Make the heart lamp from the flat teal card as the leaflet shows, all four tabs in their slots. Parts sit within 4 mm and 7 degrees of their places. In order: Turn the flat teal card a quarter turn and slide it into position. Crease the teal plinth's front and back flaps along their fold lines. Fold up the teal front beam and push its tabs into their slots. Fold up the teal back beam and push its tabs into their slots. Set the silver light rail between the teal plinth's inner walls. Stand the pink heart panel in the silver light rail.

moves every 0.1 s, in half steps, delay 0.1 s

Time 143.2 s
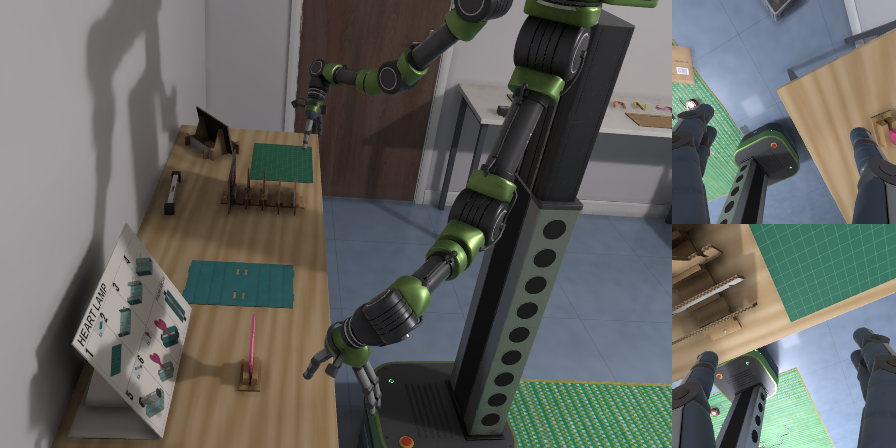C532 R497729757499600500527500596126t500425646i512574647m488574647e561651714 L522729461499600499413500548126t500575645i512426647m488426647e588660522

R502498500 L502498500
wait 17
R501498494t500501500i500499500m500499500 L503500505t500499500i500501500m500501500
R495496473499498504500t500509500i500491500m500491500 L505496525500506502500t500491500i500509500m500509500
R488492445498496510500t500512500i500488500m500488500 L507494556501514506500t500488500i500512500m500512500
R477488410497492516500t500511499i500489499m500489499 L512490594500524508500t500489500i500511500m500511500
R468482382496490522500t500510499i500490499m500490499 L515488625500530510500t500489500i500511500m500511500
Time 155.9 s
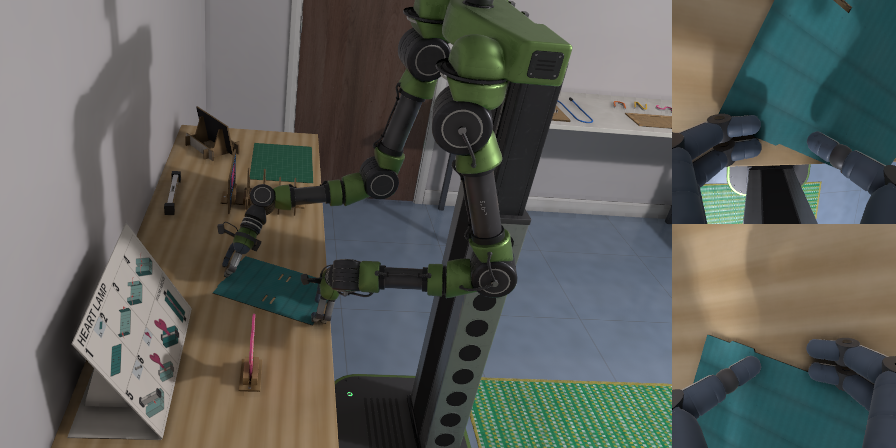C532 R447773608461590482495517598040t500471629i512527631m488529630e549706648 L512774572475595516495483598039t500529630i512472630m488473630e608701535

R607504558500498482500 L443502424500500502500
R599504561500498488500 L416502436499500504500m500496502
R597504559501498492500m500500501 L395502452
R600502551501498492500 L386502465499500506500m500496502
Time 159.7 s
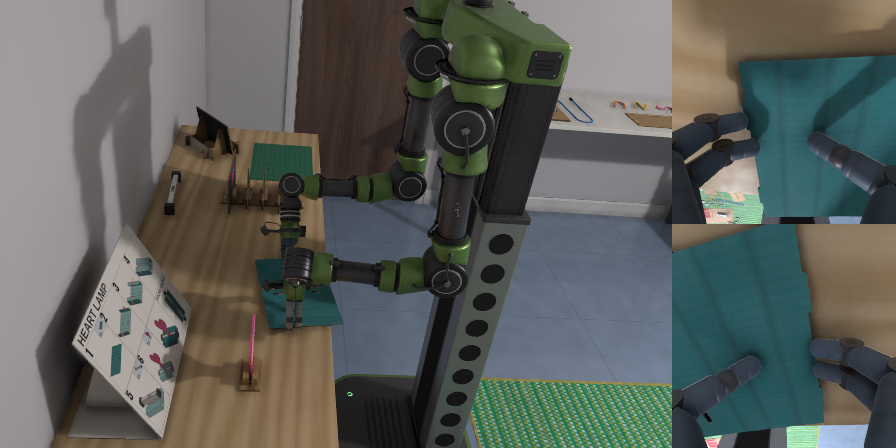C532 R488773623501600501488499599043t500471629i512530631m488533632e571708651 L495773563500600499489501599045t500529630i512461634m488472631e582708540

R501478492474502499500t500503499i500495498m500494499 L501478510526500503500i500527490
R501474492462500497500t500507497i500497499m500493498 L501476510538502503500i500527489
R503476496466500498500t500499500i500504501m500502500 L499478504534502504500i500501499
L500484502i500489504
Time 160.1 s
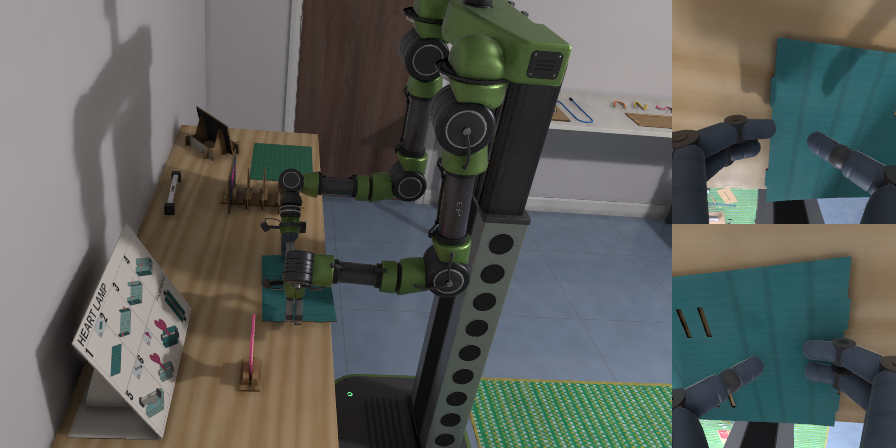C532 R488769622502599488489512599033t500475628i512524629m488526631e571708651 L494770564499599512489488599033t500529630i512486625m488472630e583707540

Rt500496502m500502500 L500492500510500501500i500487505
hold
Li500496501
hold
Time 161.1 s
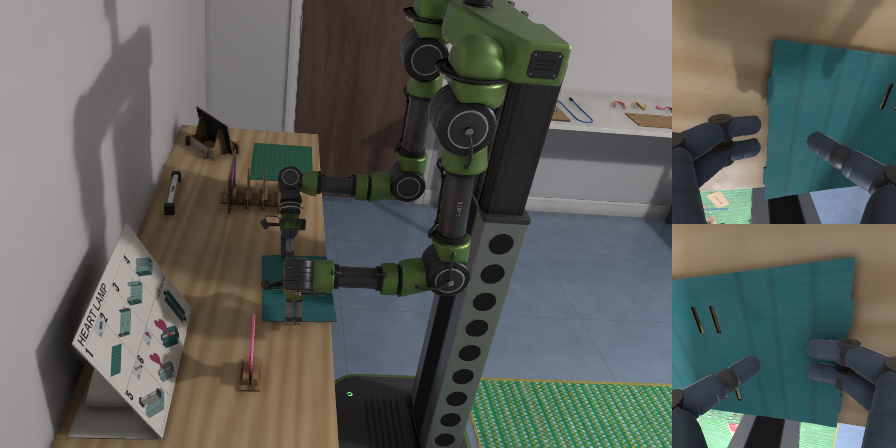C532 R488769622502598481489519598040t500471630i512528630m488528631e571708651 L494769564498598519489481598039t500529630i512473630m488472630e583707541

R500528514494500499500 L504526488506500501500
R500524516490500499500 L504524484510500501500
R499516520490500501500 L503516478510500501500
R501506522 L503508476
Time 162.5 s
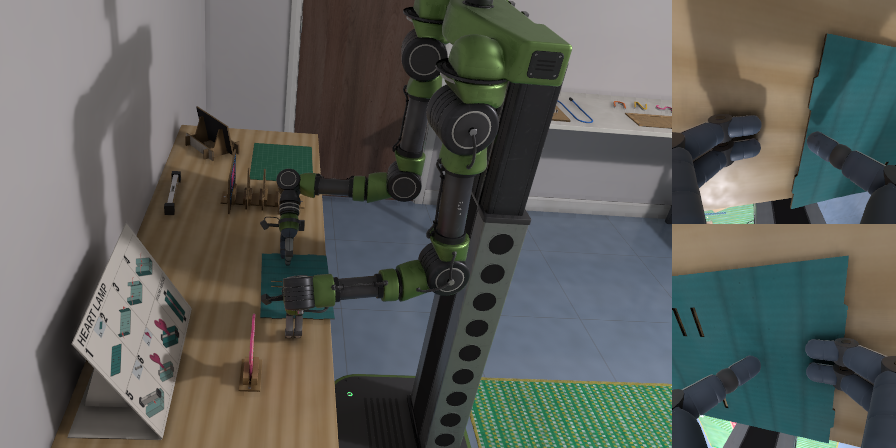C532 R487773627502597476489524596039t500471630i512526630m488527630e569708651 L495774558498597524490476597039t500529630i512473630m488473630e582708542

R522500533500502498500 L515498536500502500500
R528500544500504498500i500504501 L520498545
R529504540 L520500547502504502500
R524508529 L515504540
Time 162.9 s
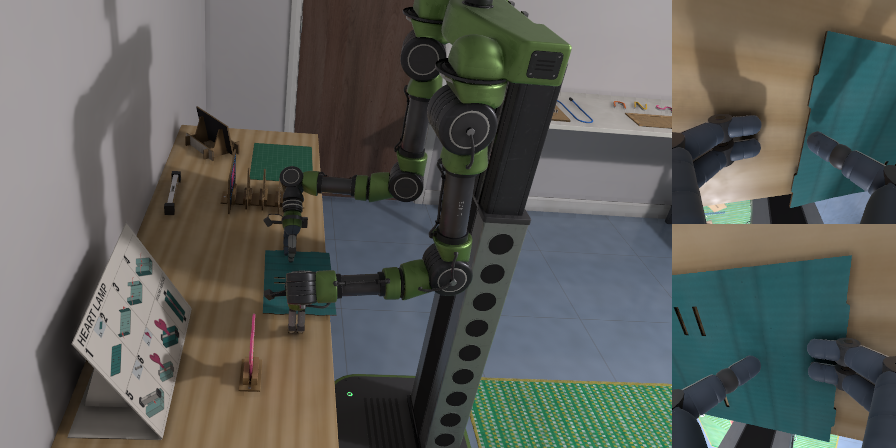C532 R490773632502597476490524597040t500471630i512528631m488529631e571708650 L497774564498597523490476597039t500529630i512473630m488473630e584707542

R519510513500502500500m500503501 L508506533
R512512498 L503506527
R510510487 L501506524m500499501
R511510481 L501506522500500498500i500499501
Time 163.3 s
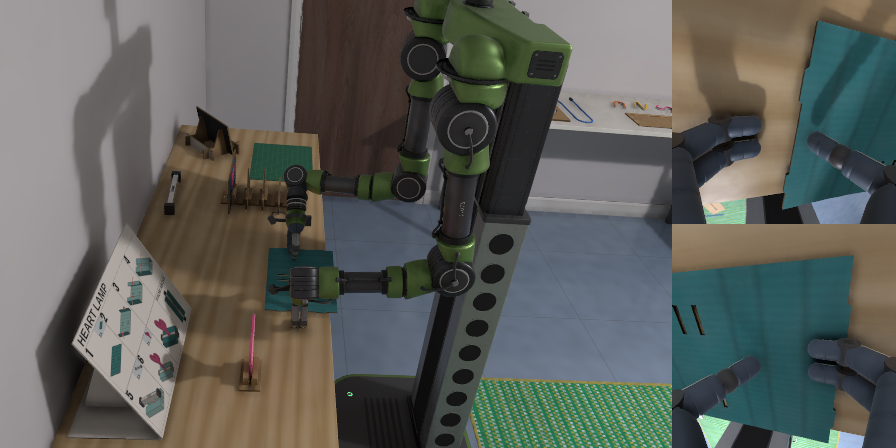C532 R492774635501597477491523597041t500471630i512529630m488529630e573708650 L498774569497597524492476597039t500529630i512473630m488473630e586707541

R511508479500500498500 L502502518498500498500
R508502483502500498500i500501502m500501502 L500498514496500499500
R506498487510500499500i500500502 L501494510488500498500i500499502
R503496490520500501500m500500502 L501492508478500497500
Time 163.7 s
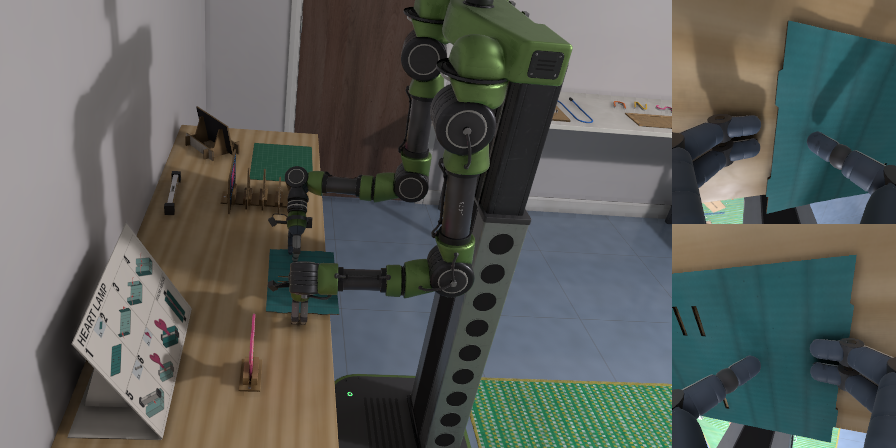C532 R493773632502598479491521597042t500471630i512530631m488530630e574708650 L498774572498598522492478597040t500529630i512472630m488472630e585707540

R503496490528500504500i500499502 L499490506470500498500
R503494494534500504500i500498501m500498501 L499490504466500500500i500500499
R504492497532500504500i500498499m500498499 L502492502468500498500
R502492498524500503500 L502492502476500499500
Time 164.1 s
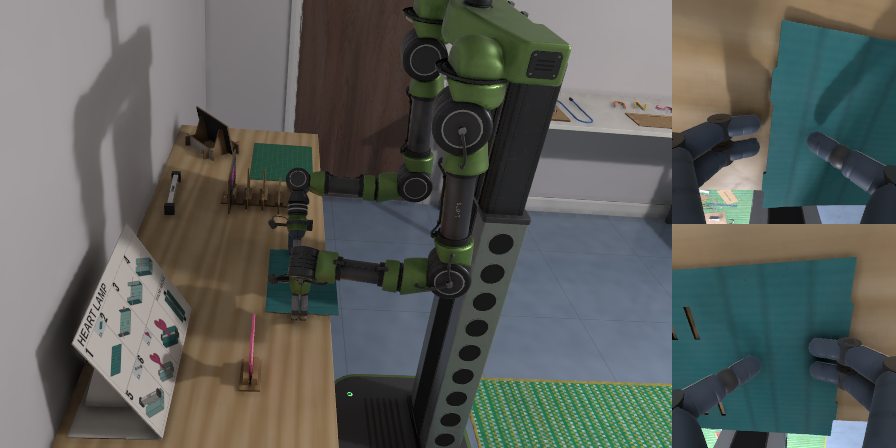C532 R493773631501600494491506599042t500471630i512529632m488530632e576708650 L498773573499600506492494599040t500529630i512472631m488472631e585707539

R500490498510500501500m500499499 L502490502490500499500
R500486498490500499500 L502486500510500501500
R502480498474500497500 L502480500526500501500
R502474498464500497500 L502476502536500503500
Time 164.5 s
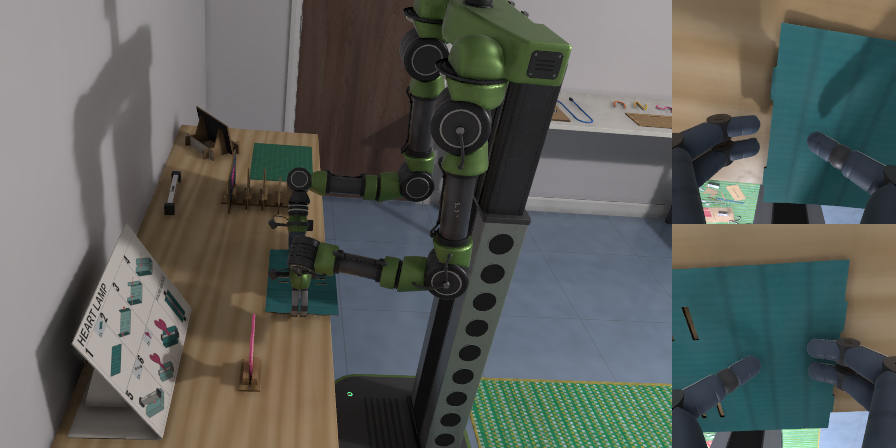C532 R493771631500600498491502600040t500471630i512528631m488529631e577707651 L498771573500600502491498600040t500529630i512472630m488472631e584707538

R503476496466500498500 L502478502534500502500
hold
hold
L502498500
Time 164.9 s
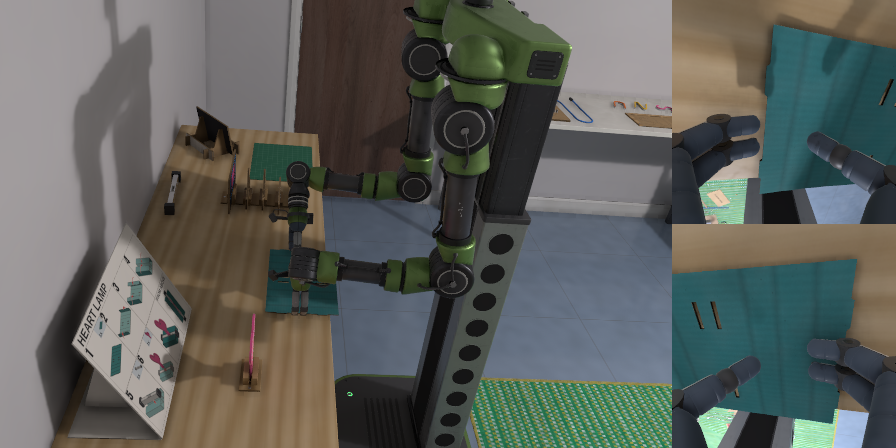C532 R493768630502598482491518598040t500471630i512528631m488529631e576708650 L498768574499598518492482598040t500529630i512472630m488472631e586707539

hold
L502498500
R502500500
R502504502 L502504498
R501510504 L503510496
R501520508 L501520492
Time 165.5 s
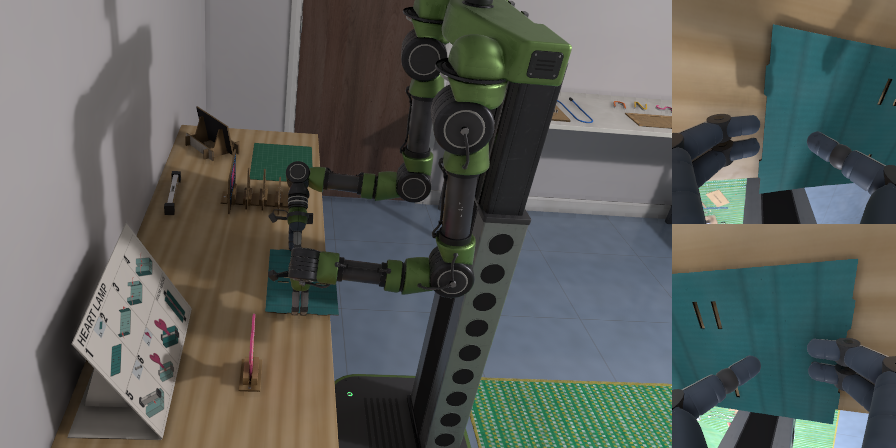C532 R493768630502598481491519598040t500471630i512528631m488529631e576708650 L498769574499598519492481598040t500529630i512472630m488472631e586707539

R501526510 L501526490502500500500
R502528514494500499500 L502528486506500501500
R502524518488500498500 L504524482512500502500
R501516522 L505516478
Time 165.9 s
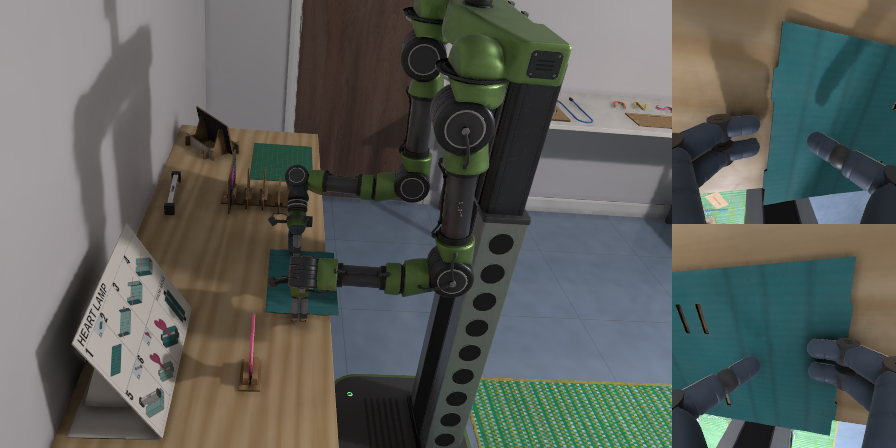C532 R493773632502598480491520598040t500471630i512528631m488529631e575708650 L498773572499598520492479598040t500529630i512472630m488472631e585707540

R499506522494500501500 L505506478
R499502520 L505502480
R500502516 L502500482
R500502512i500503501
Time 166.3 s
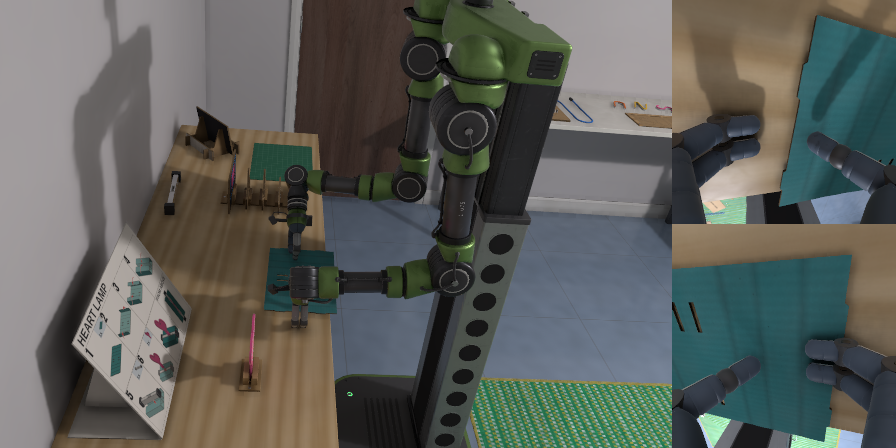C532 R493774635502597476491524597038t500471630i512526630m488526630e573708650 L499774569498597524492476597040t500529630i512472630m488472631e586707541

Rm500503501
hold
Ri500504501
Rm500504502 Lm500499500
Li500500501
R505502507500502500500i500504502 L503498506
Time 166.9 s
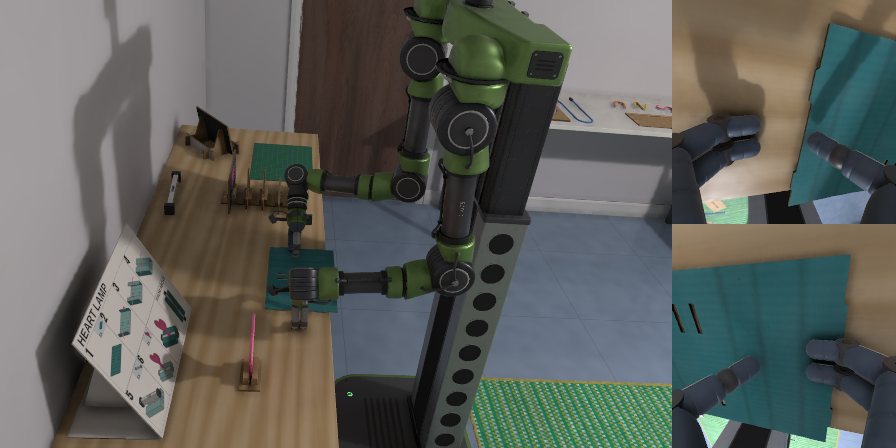C532 R492774636502597476491524597039t500471630i512527630m488527630e573708650 L498774568498597524492476597040t500529630i512472630m488472630e585707541

R514500518m500504502 L508498519500502500500
R522500531500506500500 L512498534500506500500
R529500540498506500500m500504502 L512498544
R529504538498506500500m500504501 L512500546500506500500
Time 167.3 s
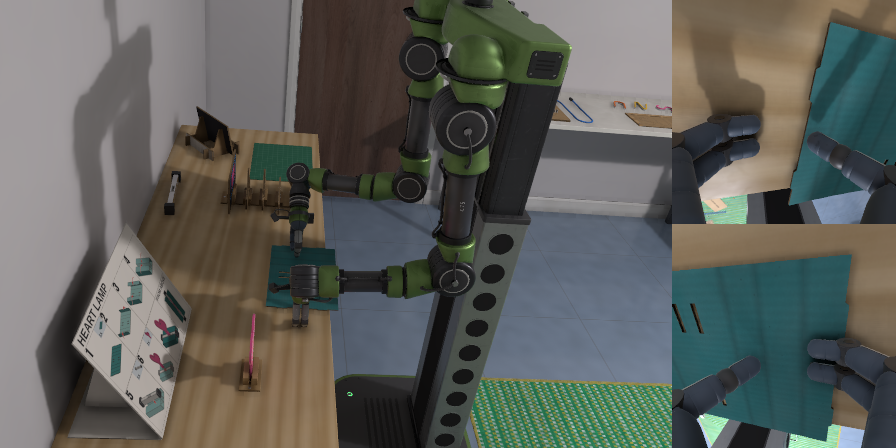C532 R494773639501597476493524597040t500471630i512528631m488528631e574708649 L499774571499597524493476597040t500529630i512472631m488472630e586707541

R525508527500506498500 L509504540
R519510511 L506508531502504500500
R513512496 L503508525
R508512487 L501508524
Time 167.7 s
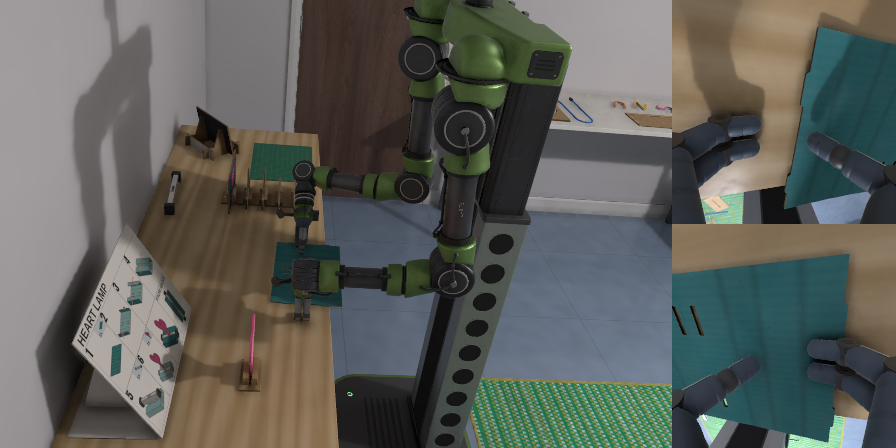C532 R497773644501597476496524597040t500471630i512528630m488528630e576707648 L500774577499597524496476597040t500529630i512472630m488472630e586707539

R507512481 L501508524m500500501
R507508479 L501504522498500500500i500499501
R507502479502500500500 L502498516496500499500
R506498483510500499500i500500503m500501503 L500494512488500500500
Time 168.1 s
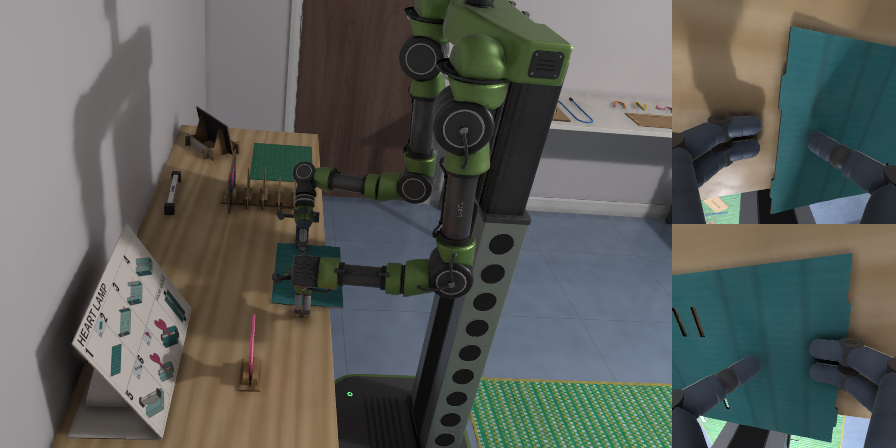C532 R497774641501597478496522597042t500471630i512530630m488530630e577707648 L500774580499597523496477597040t500529630i512472630m488472630e585707539

R504496486520500501500 L501492508480500499500
R503496490528500502500i500499502m500500502 L501490506470500500500
R503494494534500502500i500498501m500499501 L499490504466500500500
R503492496532500502500i500498499m500497499 L500492502468500500500
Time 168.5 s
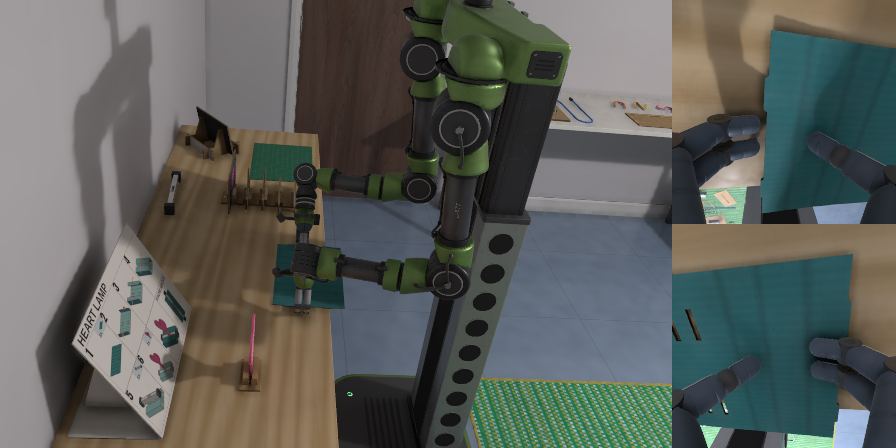C532 R498773640501599489496511599042t500471630i512530633m488531633e580707648 L500773582500599511496489599040t500529630i512472631m488472631e585707538

R502492498524500501500i500498498m500497498 L502492502476500499500
R500490498508500501500i500499498m500498498 L502490502490500499500
R500486498490500501500 L502486502510500501500
R502480498474500499500 L502480500526500501500
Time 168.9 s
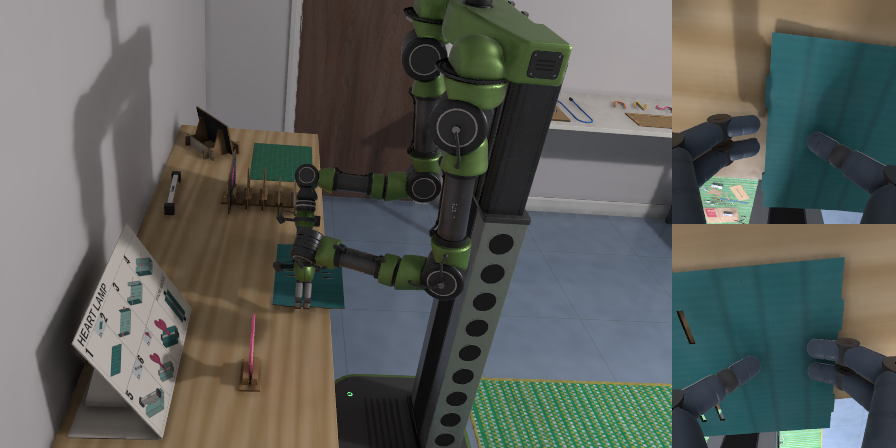C532 R498772640500600501496499600040t500471630i512528631m488528631e583707649 L500772582500600498496502600040t500529630i512472631m488472631e582707537

R502476498464500497500 L502476500536500501500
R502478498466500498500 L502478502534500500500
R502484498 L502486502
R502492498490500501500
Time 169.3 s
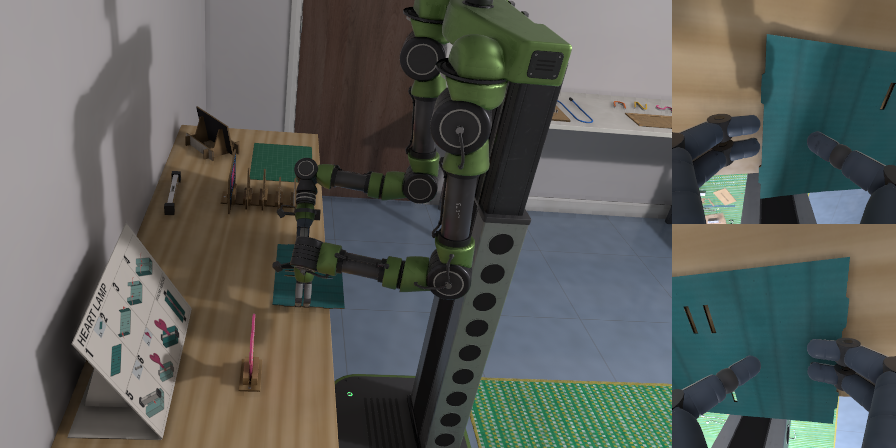C532 R498769639501599483496517599040t500471630i512528631m488528631e581707648 L500769582500599516496484599040t500529630i512472631m488472631e585707538

hold
hold
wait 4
R502502498
hold
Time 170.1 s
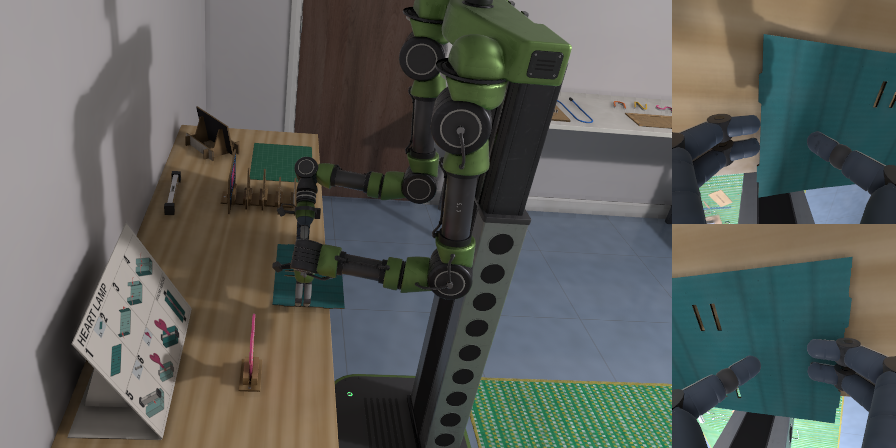C532 R498768639501598481496519598040t500471630i512528631m488528631e580707648 L500768583500598519496481598040t500529630i512472631m488472631e585707538

hold
hold
R502504502 L501504496
R501510506502500500500 L501510494
R501518510 L501518490
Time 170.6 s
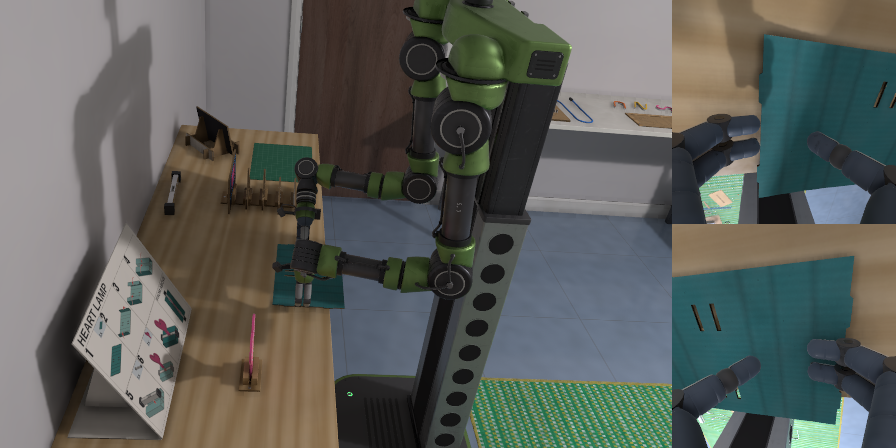C532 R498769639501598481496519598040t500471630i512528631m488528631e580707648 L500769582500598519496481598040t500529630i512472631m488472631e585707538

R500524512500500500500 L504524488502500500500
R500526516494500499500 L502526484506500501500
R500526518488500500500 L502526482512500502500
R499516522 L503516478
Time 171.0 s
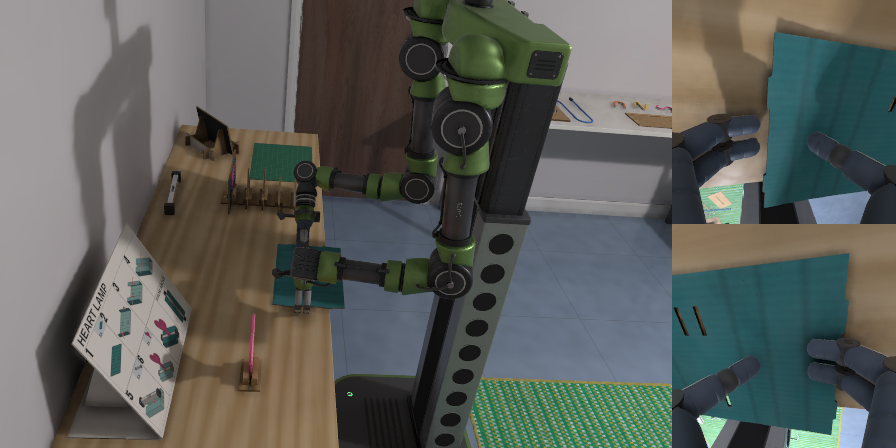C532 R498773641501598480496520598040t500471630i512528631m488528631e579707648 L500772580500598520496480598040t500529630i512472631m488472631e585707538

R501508522 L503508478
R501502520498500500500 L503502478502500500500
R502502516 L502500482
R502502512i500503502m500503502
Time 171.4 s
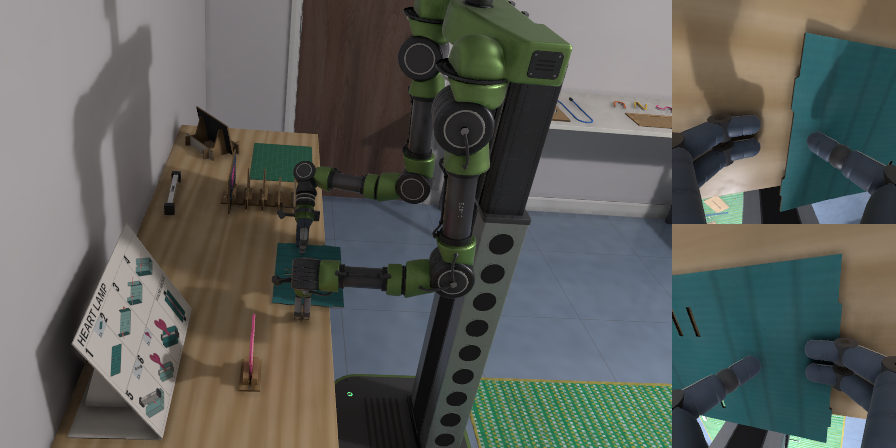C532 R498774644501597476496524597038t500471630i512526629m488526629e577707647 L501774577499597524496476597040t500529630i512472631m488472631e586707539

Rm500504502
Ri500504502
Rm500505502
Ri500505502 Lm500499500
Rm500505503
Ri500505503m500505503 L499496508
Ri500506503m500506503 L493490523500502500500
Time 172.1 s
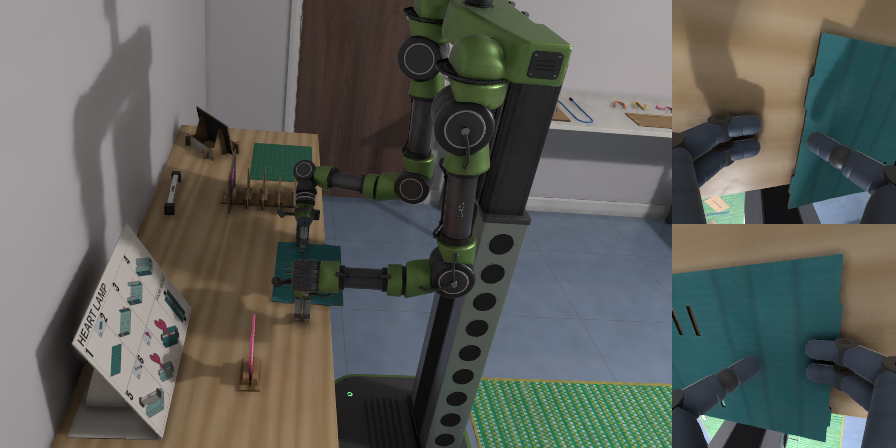C532 R498774645501597476496524597038t500471630i512526630m488526630e576707647 L501774576499597524496476597040t500529630i512472631m488472631e586707540

L491486541500504500500
L490484559
Rm500506502 L493490566
Ri500506502 L497494566
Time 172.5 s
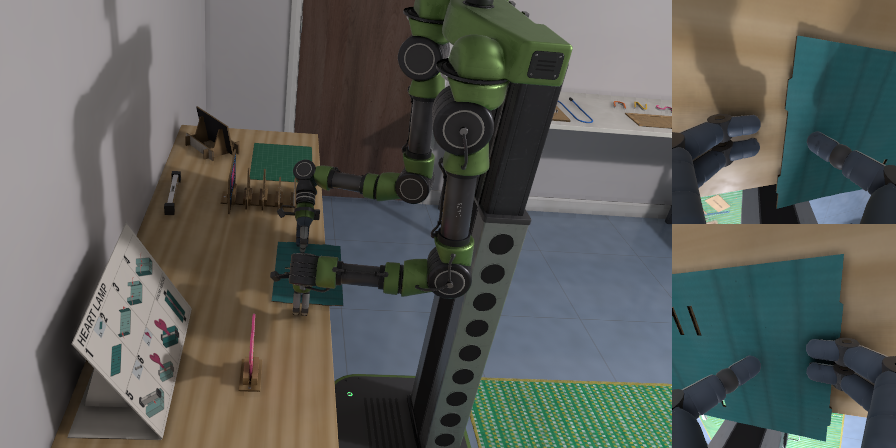C532 R498773645501597476496524597039t500471630i512527630m488527630e576707647 L499772581500597524498476597040t500529630i512472631m488472631e584707539

L499504552
Rm500506502 L499512536
R499504496 L496516514
R492504485m500506502 L493512493
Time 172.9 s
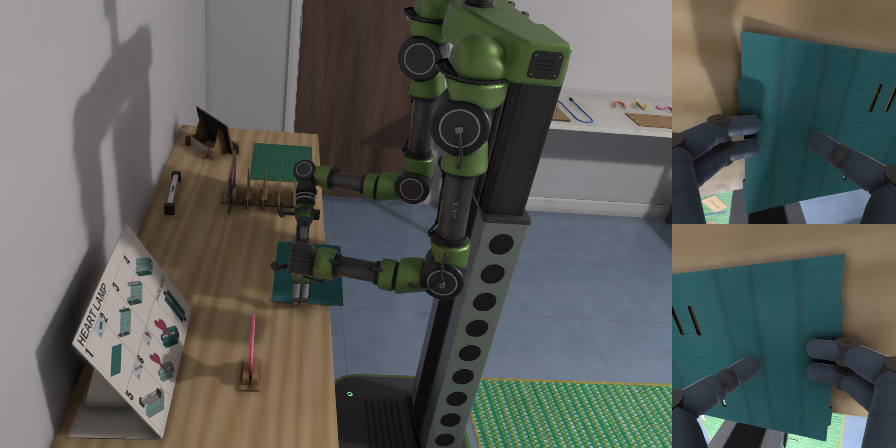C532 R498773645501597476496524597040t500471630i512528630m488528630e576707647 L499773590500597524498476597040t500529630i512472631m488472631e581708538

R484504472 L485506474
R473506458498498500500 L479504459m500500501
R465506443m500503502 L471504446500498500500m500499501
R458506432i500501502m500501502 L464504433
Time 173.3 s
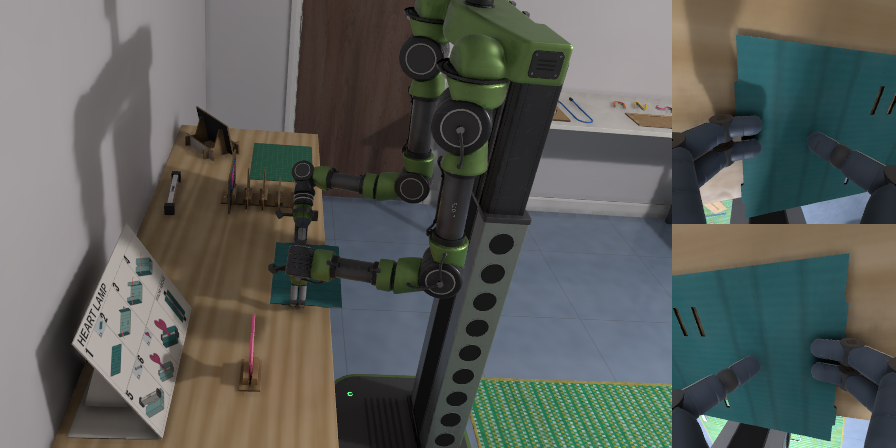C532 R496773642501597477496523597043t500471630i512531631m488531631e576708648 L497774588499597524498476597038t500529630i512473630m488473630e580708539

R456506422498496500500i500500502m500500502 L460504424500496500500m500498501
R454506419i500499502m500499502 L458504420
R456506422i500499502m500499502 L460504424i500497502m500497502
R461506430496498499500i500499502m500498502 L464502433500498500500i500496502m500496502
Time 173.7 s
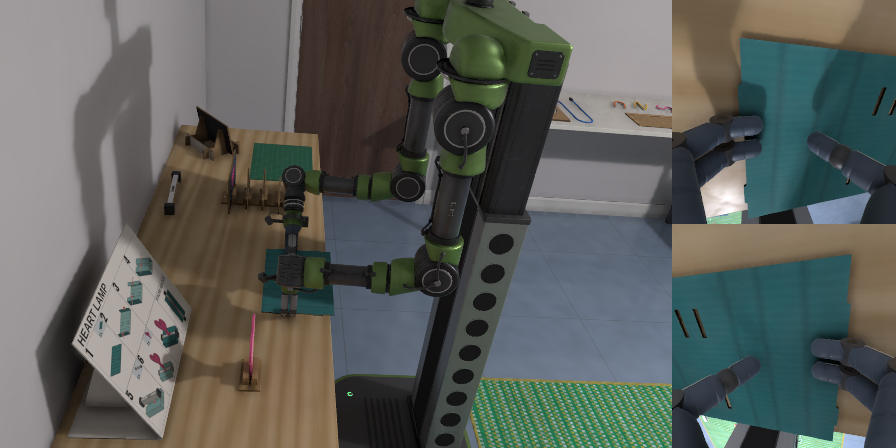C532 R489773631501597477494523597043t500471630i512531631m488531631e571708650 L491774577499597524496476597038t500529630i512474630m488474630e576708540

R469506443496498499500i500499501 L471502446
R477506457i500499501m500499501 L479504459m500496502
R488502470 L486498472i500496502m500498501
R494494483m500500501 L494488485i500498501m500501500
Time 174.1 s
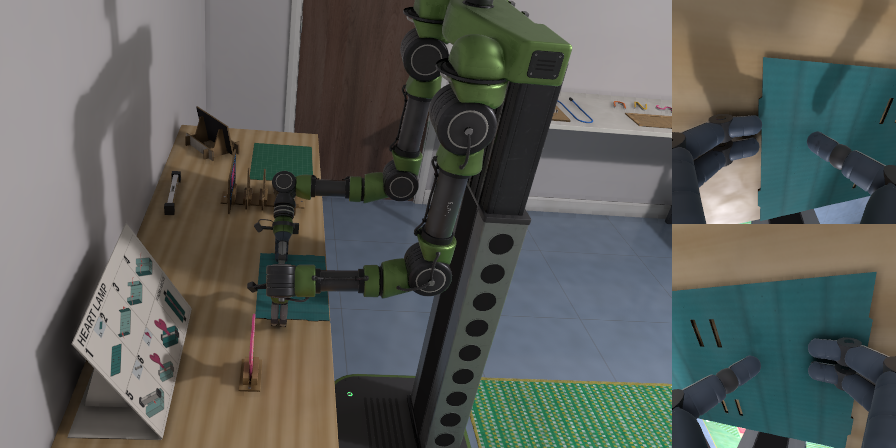C532 R483773621502597477493523597040t500471630i512529631m488528631e565708651 L485774568499597524495476597040t500529630i512472631m488471631e571708540

R504488501 L506482485
R516486518498502502500 L519482476i500501499m500501499
R528492534498504500500i500500499m500500499 L533492466
R535502543 L540502459
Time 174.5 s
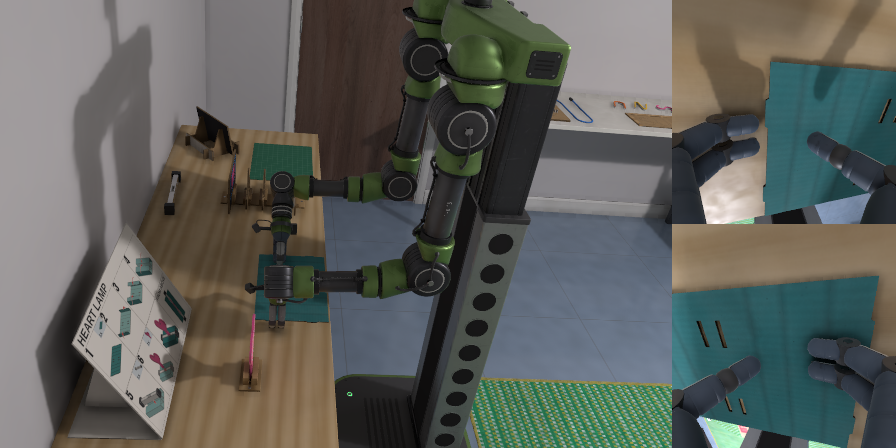C532 R482772620502597476493524597041t500471630i512529632m488528632e565708651 L485772564499597524495476597041t500529630i512471631m488472631e572708540

R531508538500502500500i500499499 L535508466
Rm500500499 L521508477
hold
hold
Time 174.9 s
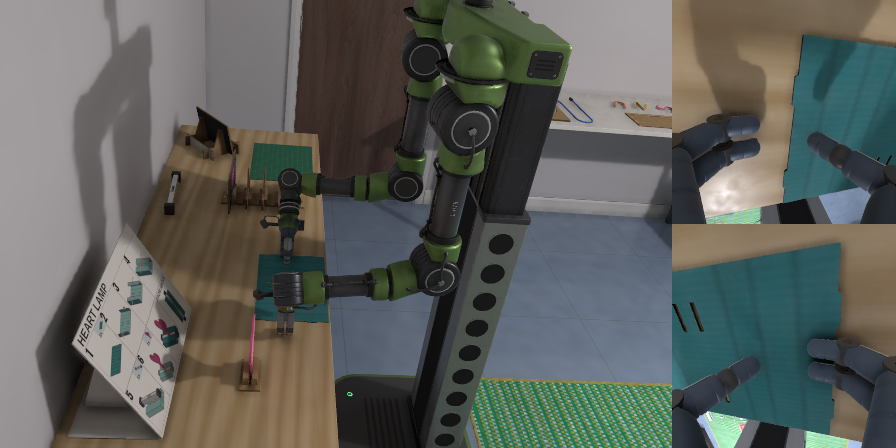C532 R487773627501597476495524597040t500471630i512528631m488528631e570708650 L491772559499597524495476597040t500529630i512471631m488472630e576708541

L500500500500500500500
hold
R504498501 L504498503
R505498505 L507500509
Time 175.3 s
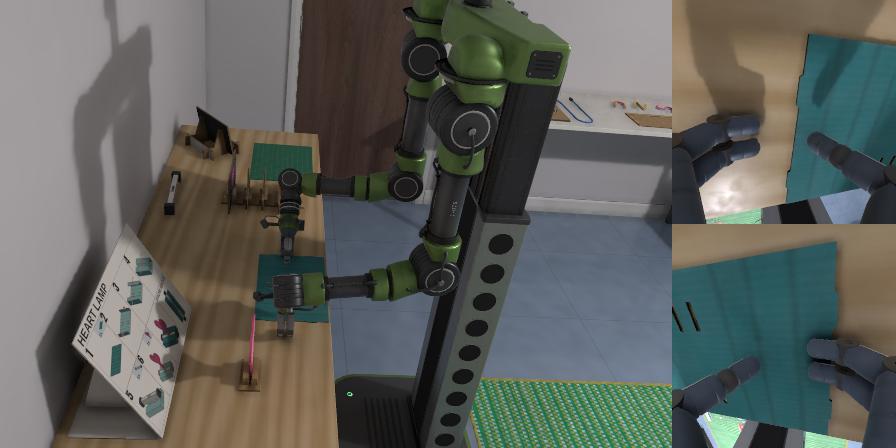C532 R487773627501597476495524597040t500471630i512528631m488528631e570708650 L491773558499597524495476597040t500529630i512471631m488472630e576708541

R507496511 L512500518
R513494524 L517502526
R518496535 L518502531500498500500
R519502539 L518504531
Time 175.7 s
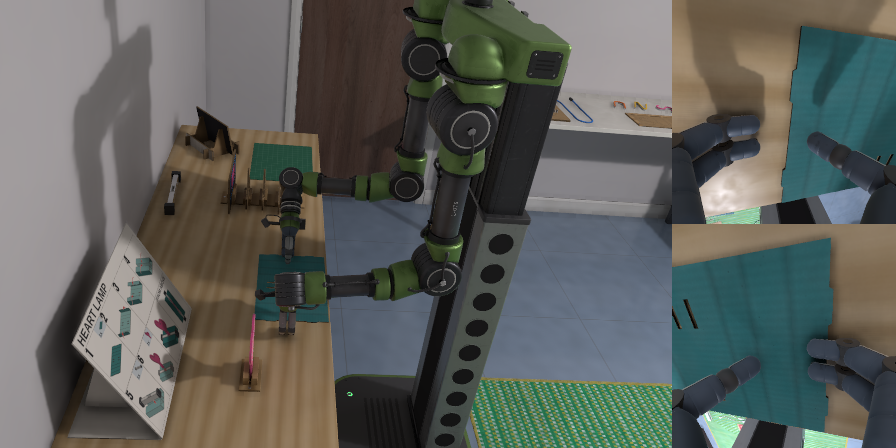C532 R488772628501597476495524597040t500471630i512528631m488528631e571708650 L492773561499597524495476597040t500529630i512471631m488472630e578708541

R518510533 L517502526
R512514518500498500500 L511506522
R508516501 L506508519
R504510488 L502510518
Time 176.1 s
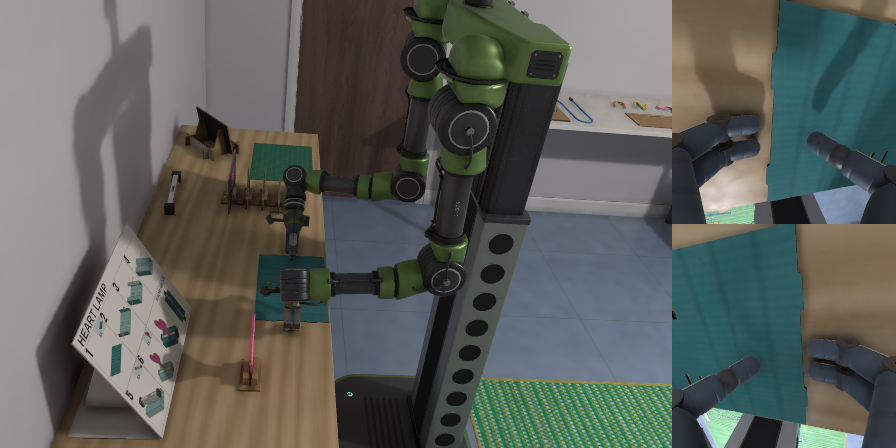C532 R490773634501597476495524597040t500471630i512528631m488528631e572708650 L494774565499597524494476597040t500529630i512471631m488472630e581708541

R502506482 L502506518
R503504480i500501500 L502504518
R503504480 L502504516i500500501
R504500484504500501500 L502500514498500500500m500499501
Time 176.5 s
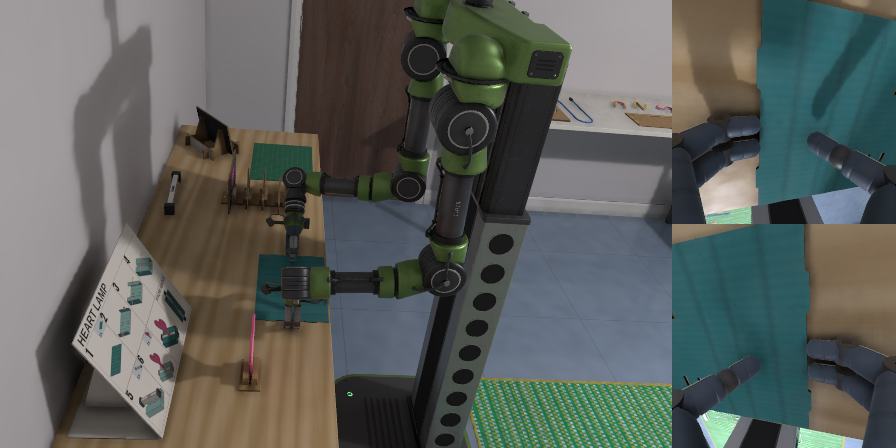C532 R491774632501597476494524597040t500471630i512527630m488528630e572708650 L494774568499597524494476597040t500529630i512472630m488472630e581708541

R504496486508500501500m500499501 L502496512492500499500
R504494486516500500500i500498501 L502494512484500500500i500503501m500502501
R504494488524500501500i500496500m500496500 L500494512474500499500m500504501
R504494488532500502500i500494500m500494500 L501494510468500498500i500506500m500506500
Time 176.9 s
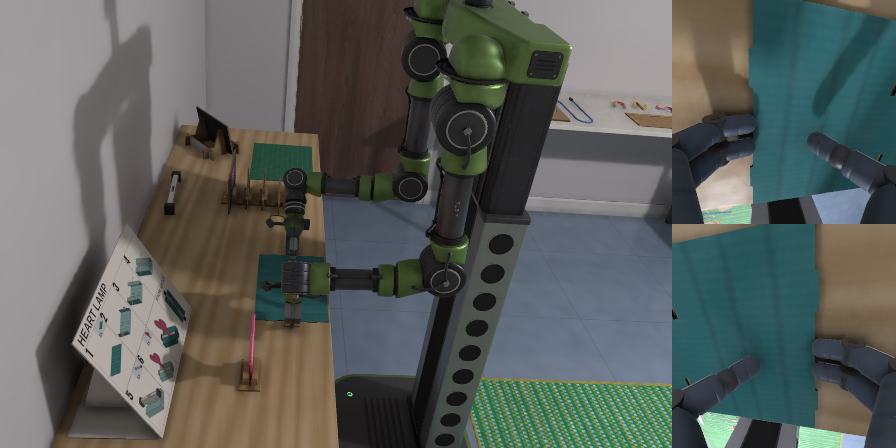C532 R491774631501598481494519598044t500471630i512532631m488532631e574708650 L494774569499598519494481598044t500529630i512468631m488468631e581708540

R503492490534500502500i500493499m500492499 L501492508466500498500i500508499m500507499
R503492492528500502500i500492498m500491498 L501492506472500498500i500509498m500509498
R501490492518500502500i500491497m500490497 L501490506482500500500i500510497m500509497
R501486494500500500500i500490497 L501486506502500502500i500510496m500510496
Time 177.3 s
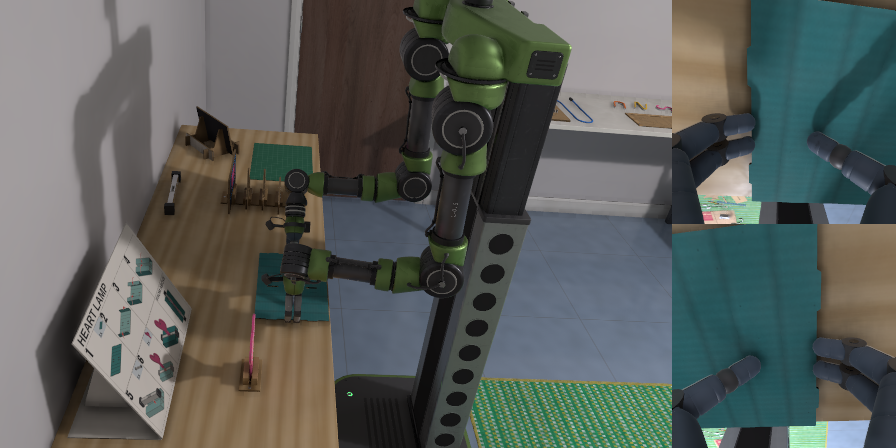C532 R491773630500600499494501600045t500471630i512533633m488533633e575708651 L494773570500600501494499600045t500529630i512467633m488467633e580708539

R501482492482500500500i500489496m500489496 L501482506518500502500t500495498i500505499m500505499
R503476492468500498500m500488496 L501476506534500502500t500489495i500508498m500508498
R503476490462500499500i500488496m500488496 L501474506538500501500t500485492i500512496m500512496
R503480492470500498500i500488496m500488496 L501480506530502502500t500490495i500513496m500513496
